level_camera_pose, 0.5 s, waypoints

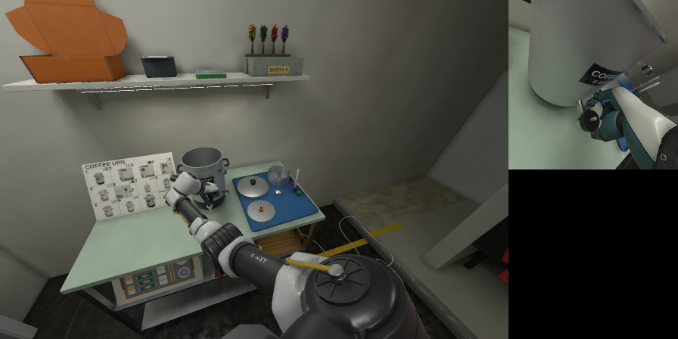R -217 612 596, 0 100 0, 46 0 89, 12, tips -3 28 124, 33 66 125, 7 44 71, -10 40 64, -22 40 57. Base. Head -46 35. Camera 747, 1 58 82, 100 -1 0
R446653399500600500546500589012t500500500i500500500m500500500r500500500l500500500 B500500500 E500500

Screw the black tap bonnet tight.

R446653399499600501546499589006t519503498i486496498m500500499r500500499 B500499500 E501500
